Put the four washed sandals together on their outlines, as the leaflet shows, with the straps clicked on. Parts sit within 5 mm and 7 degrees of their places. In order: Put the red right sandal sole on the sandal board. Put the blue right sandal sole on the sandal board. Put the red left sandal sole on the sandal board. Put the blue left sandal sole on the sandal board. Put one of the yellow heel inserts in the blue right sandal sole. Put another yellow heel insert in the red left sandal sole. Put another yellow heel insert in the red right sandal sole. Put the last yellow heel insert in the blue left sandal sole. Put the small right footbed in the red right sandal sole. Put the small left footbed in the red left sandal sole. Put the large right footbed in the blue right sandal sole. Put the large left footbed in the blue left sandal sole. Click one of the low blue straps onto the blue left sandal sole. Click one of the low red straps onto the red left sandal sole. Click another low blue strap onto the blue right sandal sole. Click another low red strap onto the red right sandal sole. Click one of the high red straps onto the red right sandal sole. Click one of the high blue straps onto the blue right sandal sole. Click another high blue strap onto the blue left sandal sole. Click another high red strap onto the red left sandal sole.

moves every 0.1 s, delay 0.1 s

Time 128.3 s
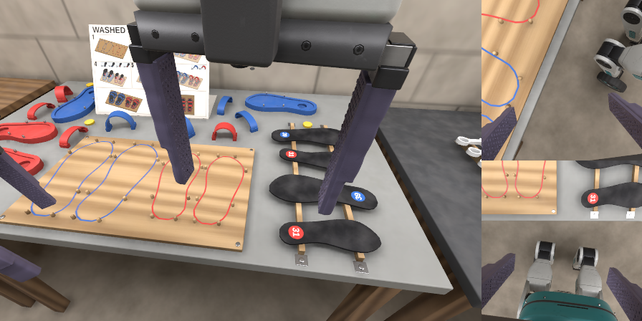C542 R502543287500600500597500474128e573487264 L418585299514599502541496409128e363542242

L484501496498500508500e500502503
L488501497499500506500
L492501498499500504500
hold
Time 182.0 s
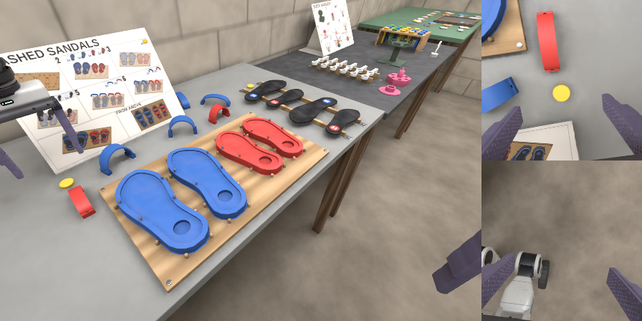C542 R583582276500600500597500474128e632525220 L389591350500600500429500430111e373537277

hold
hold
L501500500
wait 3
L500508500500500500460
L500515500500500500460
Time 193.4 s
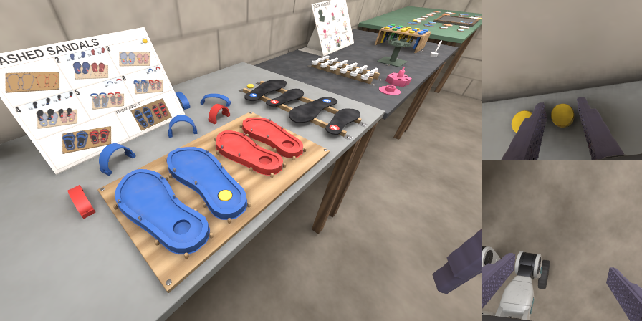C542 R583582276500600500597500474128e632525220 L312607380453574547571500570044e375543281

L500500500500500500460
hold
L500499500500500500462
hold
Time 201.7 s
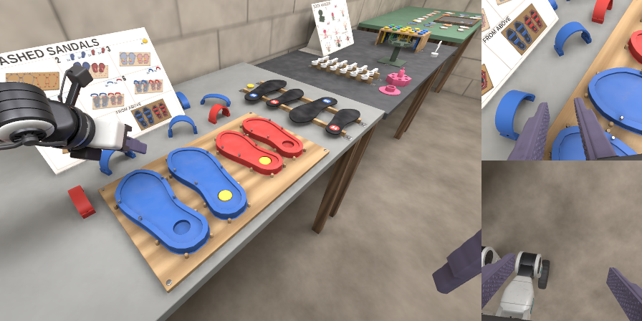C542 R583582276500600500597500474128e632525220 L432587358506574567600500491035e368538268

L433497493499486500500e489503460
Re500502501 L433497492500486501500e493505463
L434498492500486501500e495504467
L434498494500487500500e498502472
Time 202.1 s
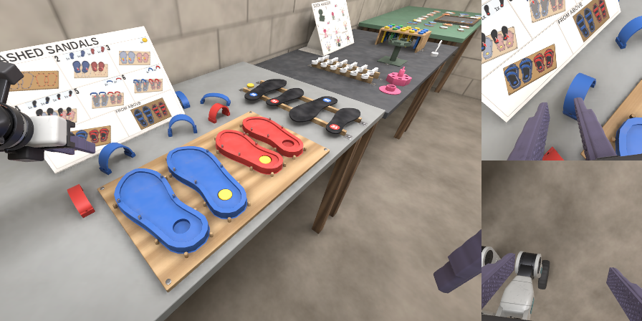C542 R583581276500600500597500474128e632525220 L403585355492574566599500512035e363539250

L433500495500487500500e499502477
L434501498500486501500e500502485
L435502500500486501500
L436504503500487501500
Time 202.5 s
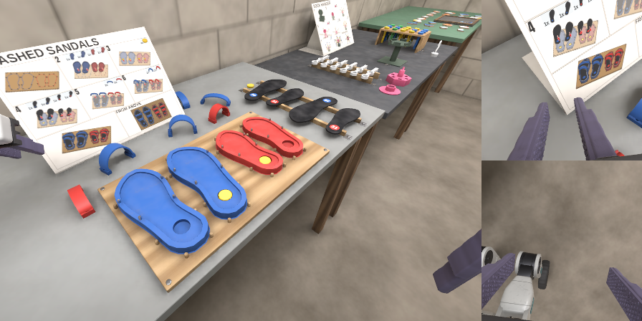C542 R583582276500600500597500474128e632525220 L374585353479574564595500532035e363540239

L437505506500487500500
L438506509500487500500
L437508510500487501500
L437509512500487501500e502501522
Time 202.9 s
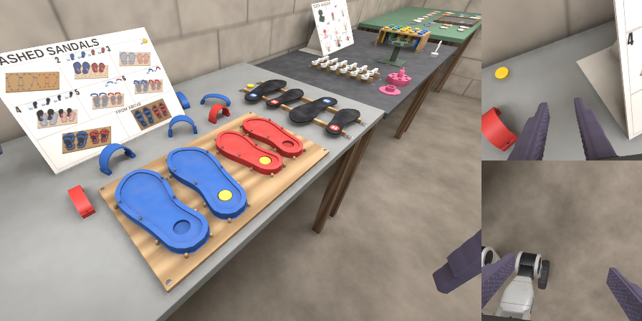C542 R583582276500600500597500474128e632525220 L346587355467575558587500549035e363539241

L438509513501487501500e504501528
L445509513501488501500e504500529
L455507512500490501500
L469505509500494501500
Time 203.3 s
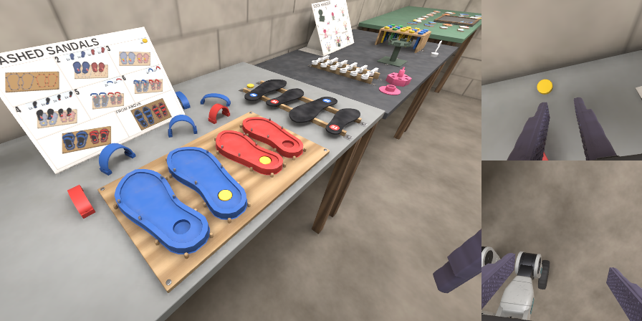C542 R583582276500600500597500474128e632525220 L319591360457575551576500565035e364539252

L483503506501496501500
L493501503
hold
hold
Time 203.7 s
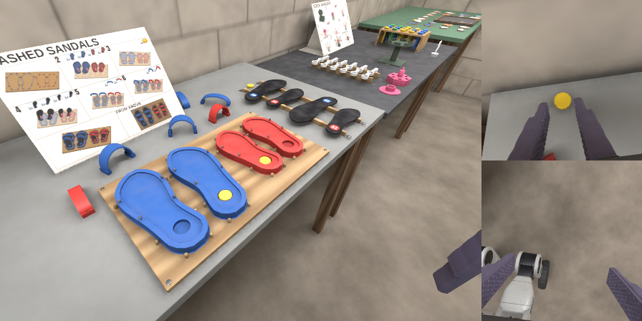C542 R583582276500600500597500474128e632525220 L310593362453574548571500570035e365539258

hold
L500500500
hold
L495504505500500500519
L488510512
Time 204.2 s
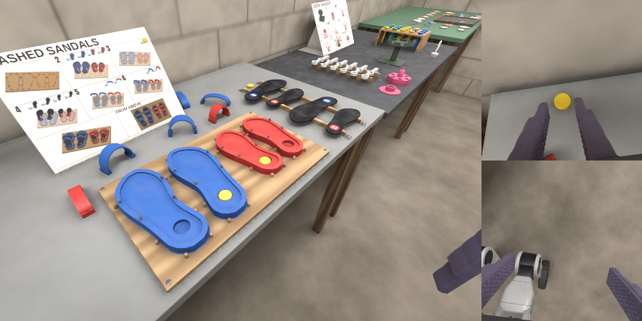C542 R583582276500600500597500474128e632525220 L310593362453574548571500570035e365539258

L484517517
L484522517
L488523512500500500500
L494521506
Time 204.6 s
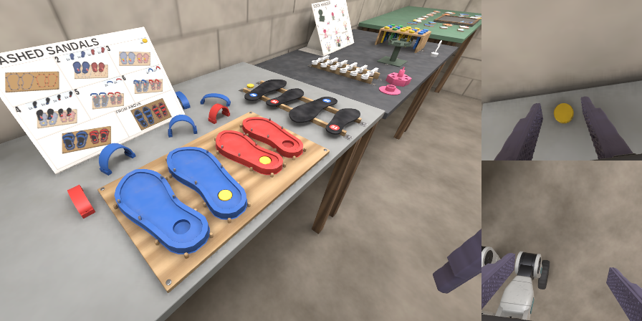C542 R583582276500600500597500474128e632525220 L304600368453574548571500570054e369540269

L497515502
L499507501
hold
hold
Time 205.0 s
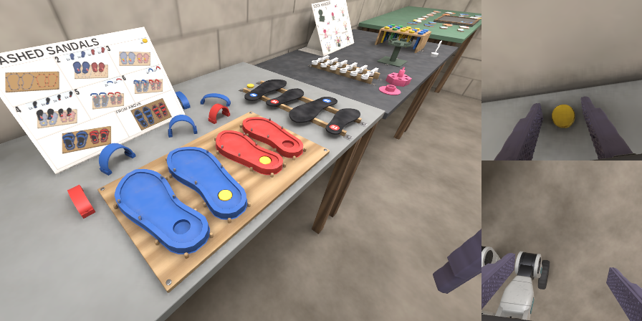C542 R583582276500600500597500474128e632525220 L302606370453574548571500570054e371541274

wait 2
L500500500500500500460
L500500500500500500460
L500500500500500500460
hold
L500500500500500500460
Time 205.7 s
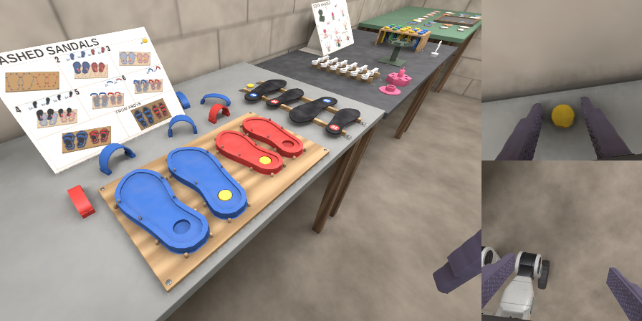C542 R583582276500600500597500474128e632525220 L302606370453574548571500570042e371541274

L500500500500500500469
hold
hold
L500494500
L501483499
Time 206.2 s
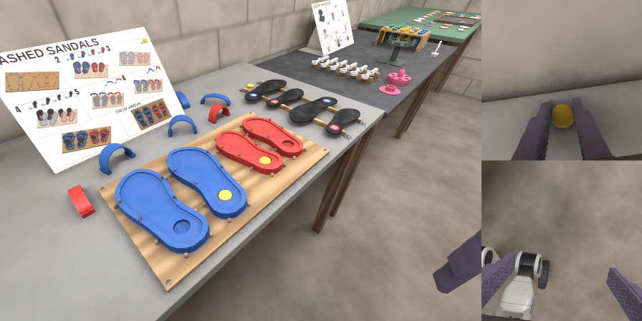C542 R583582276500600500597500474128e632525220 L302606370453574548571500570030e371541274

L507473497500501500500
L517467495500503500500
L530467492500505500500
L545472487500507500500
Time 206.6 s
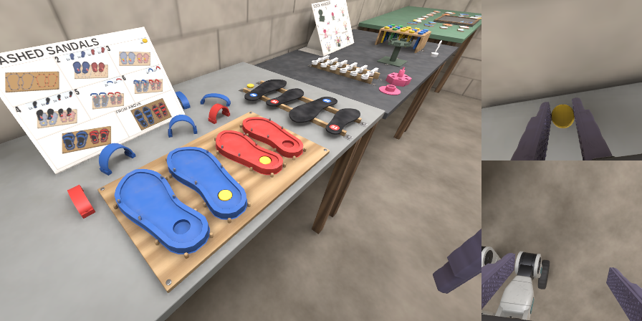C542 R583582276500600500597500474128e632525220 L307594368454574549573500568030e368539268

L555478484499509499500
Re500500500 L558482483499510499500e493504465
L559485483499510499500e495505470
L560486483499510499500e497504474
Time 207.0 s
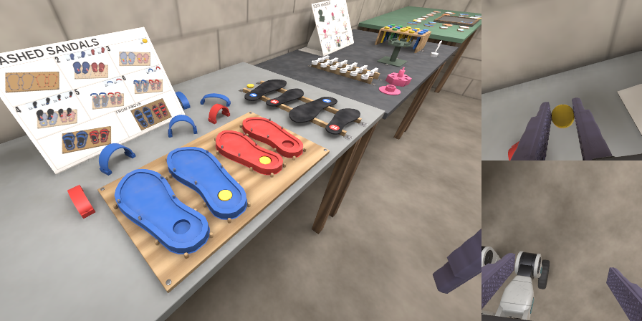C542 R583582276500600500597500474128e632525220 L331584362461574555582500558030e364539251

L561486483499511499500e498502479
L562487485499511499500e499502484
L562490488499511499500e500503493
L563492493499512499500
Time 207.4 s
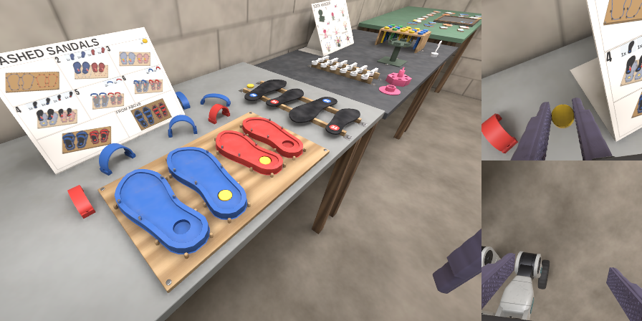C542 R583582276500600500597500474128e632525220 L357578355469574560589501545030e363540242

L565495498499513499500
L566498501499513499500
L566501505499514499500
L566503508500515499500
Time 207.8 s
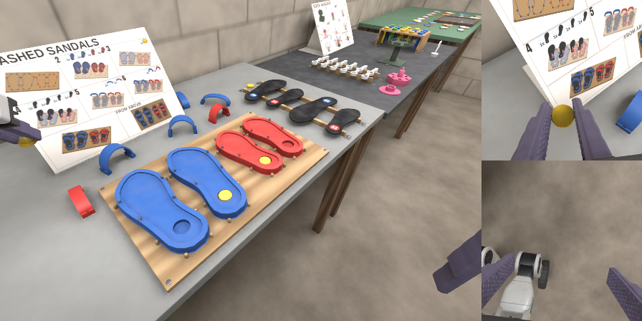C542 R583582276500600500597500474128e632525220 L384575354481574564596501527030e363540244

L565504510500515499500
L564505512500514500500
L563506514500514500500
L563507516500515500500
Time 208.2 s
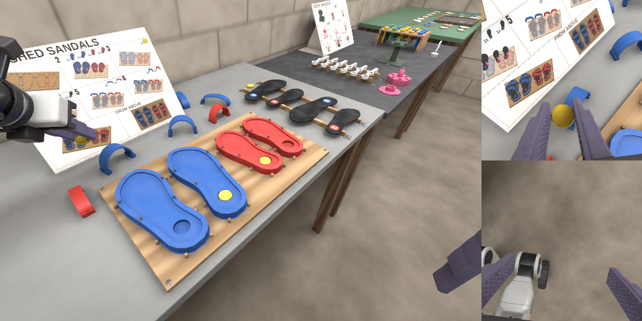C542 R583582276500600500597500474128e632525220 L413577359495574567600501506030e365538257

L563508516500515499500
Re500501500 L562508516500515499500e518495540
L562508517500515500500
L562506517501515500500
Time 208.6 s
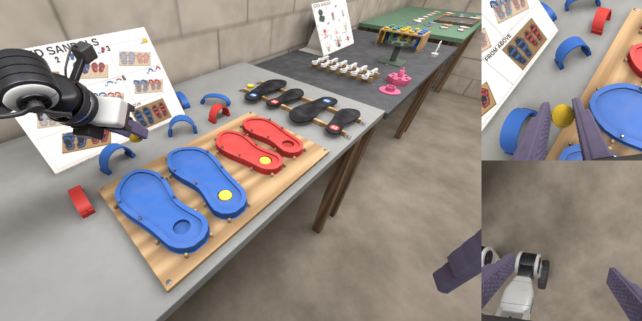C542 R583582276500600500597500474128e632525220 L440581366510575566599501484030e372537275

L562508515500515499500
L562507515500515499500
L562508516500514499500
L561508516501514500500e534500531
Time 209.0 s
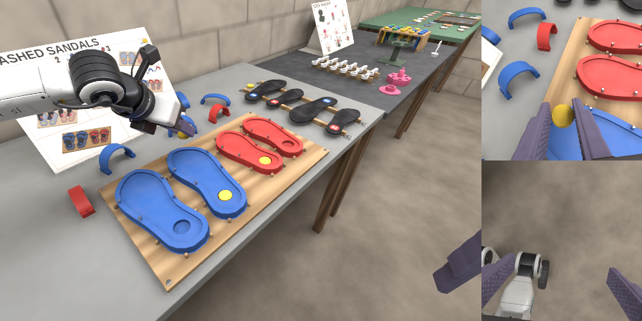C542 R583582276500600500597500474128e632525220 L468584373525575561593500462030e384536292

L561507516501515500500e537498529
L561507516501515499500
L561508515500514499500
L561508515500514500500
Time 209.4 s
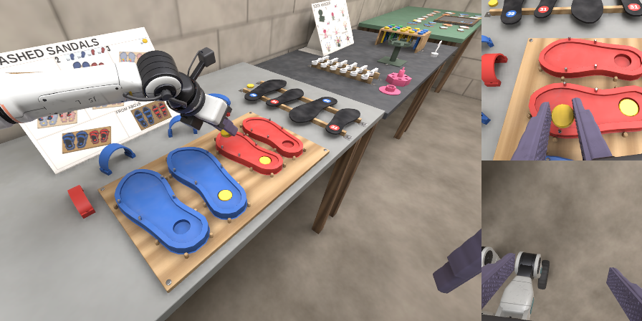C542 R583582276500600500597500474128e632525220 L495588380538575555582500443030e401536306

L560507516501514500500
L559507515501514499500
L552506513501513499500
L540504511501510499500
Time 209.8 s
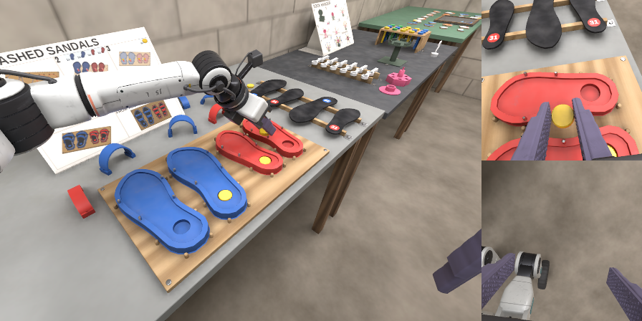C542 R583582276500600500597500474128e632525220 L521591386549575545568500427030e422539315

L527503508501506499500
L514502505501503500500
L505501502
L501500501
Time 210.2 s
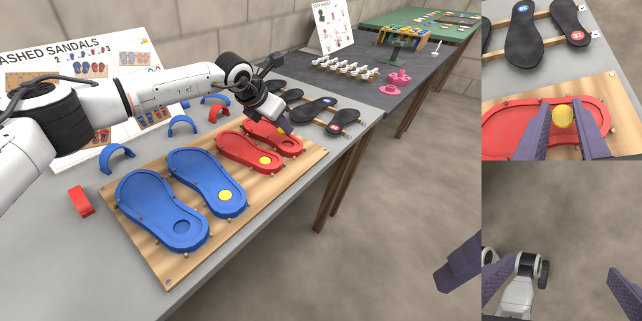C542 R583582276500600500597500474128e632525220 L531592389552575541562500421030e435542317

hold
hold
L505503494500501500500
L510506488
L510510488
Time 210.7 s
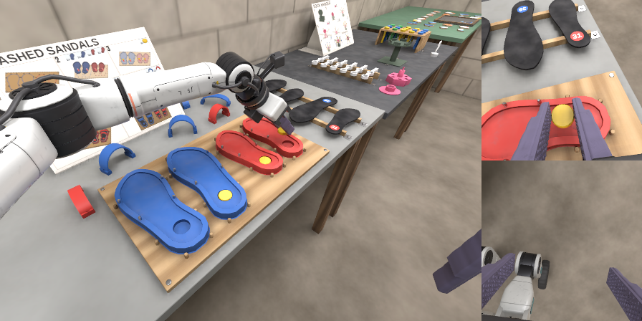C542 R583582276500600500597500474128e632525220 L532593388553574541561500421030e436542317

L506513493499500499500
L503514497
L501512499
L500507499
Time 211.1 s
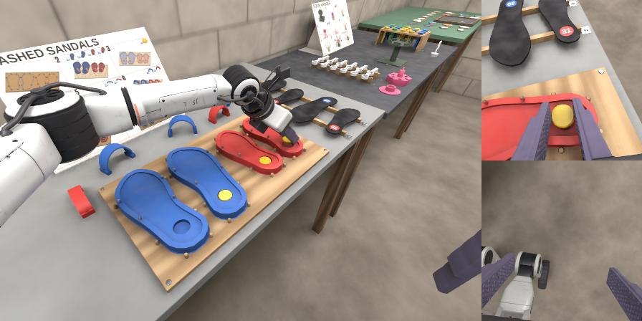C542 R583582276500600500597500474128e632525220 L535598385553574540561499421030e436544316

L500503500
hold
L500500500
R500500500500500500460 L500499500500500500510
R500500500500500500460 L500499500500500500505
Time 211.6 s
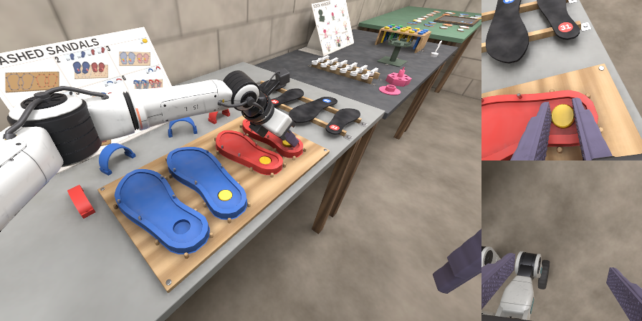C542 R583582276500600500597500474128e632525220 L535600385553574540561499421030e437545316

R500500500500500500460
hold
R500500500500500500460
R500500500500500500464
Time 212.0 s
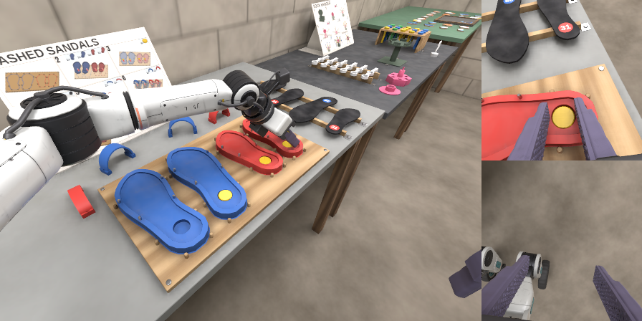C542 R583582276500600500597500474088e632525220 L535600385553574540561499421035e437545316

hold
hold
hold
hold
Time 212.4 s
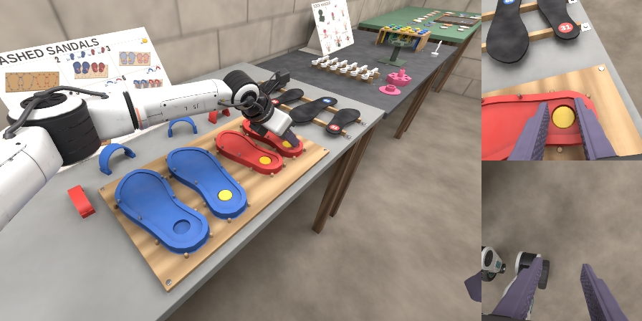C542 R583582276500600500597500474053e632525220 L535600385553574540561499421035e437545316

L500498500
L499488500e499490501
L498477499500500501500
L492470493499500502500
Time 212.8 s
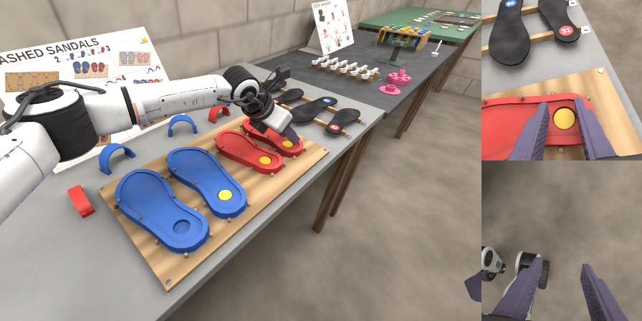C542 R583582276500600500597500474053e632525220 L535596385553574541561499421035e436543316

L482469486498500503500
L469475477496500505500
L459483469494500507500
L452492464493500508500
